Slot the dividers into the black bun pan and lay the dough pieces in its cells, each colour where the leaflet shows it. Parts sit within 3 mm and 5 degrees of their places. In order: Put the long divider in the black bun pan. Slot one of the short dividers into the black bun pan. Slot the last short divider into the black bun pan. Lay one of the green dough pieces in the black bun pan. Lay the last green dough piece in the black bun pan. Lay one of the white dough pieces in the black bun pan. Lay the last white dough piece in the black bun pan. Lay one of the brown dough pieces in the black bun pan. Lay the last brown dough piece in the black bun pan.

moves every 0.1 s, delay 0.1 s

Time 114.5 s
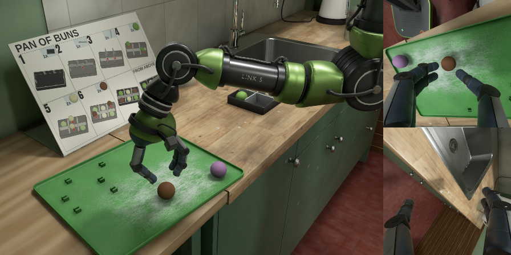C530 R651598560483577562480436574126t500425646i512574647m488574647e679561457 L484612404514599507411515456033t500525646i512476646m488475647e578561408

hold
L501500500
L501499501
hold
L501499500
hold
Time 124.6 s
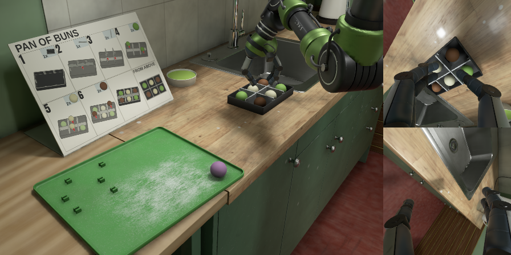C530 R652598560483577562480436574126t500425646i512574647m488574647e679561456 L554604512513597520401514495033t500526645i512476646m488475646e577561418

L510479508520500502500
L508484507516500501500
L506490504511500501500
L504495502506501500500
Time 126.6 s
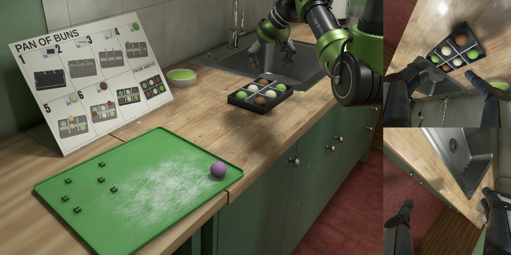C530 R652598560483577562480436574126t500425646i512574647m488574647e679561457 L558591511511591541401513498069t500544645i512457647m488458646e579561406

L501495495
hold
hold
L500499499
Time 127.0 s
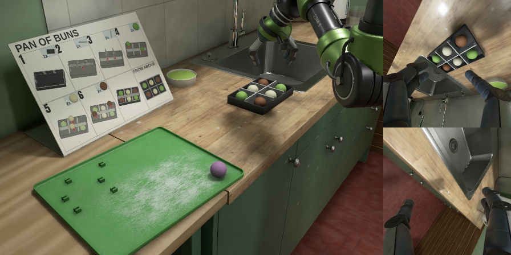C530 R651598560483577562480436574126t500425646i512574647m488574647e679561457 L558590510511591541401513498070t500544645i512457646m488457646e579561405

hold
hold
hold
hold
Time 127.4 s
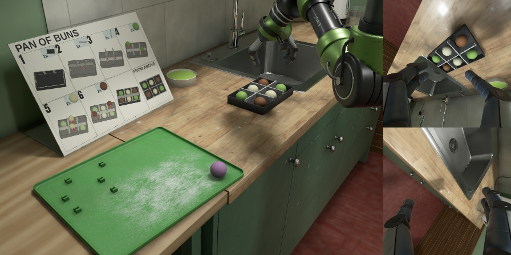C530 R651598560483577562480436574126t500425646i512574647m488574647e679561457 L558590509511591541401513498070t500544645i512457646m488457646e579561405

hold
hold
hold
hold
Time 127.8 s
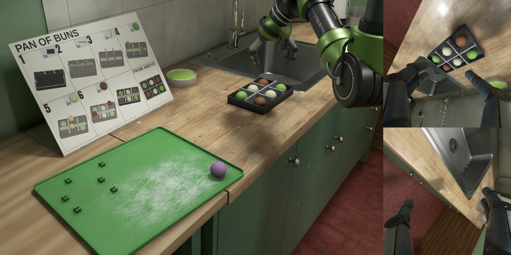C530 R651598560483577562480436574126t500425646i512574647m488574647e679561457 L558590510511591541401513498070t500544645i512457646m488457646e579561405

done
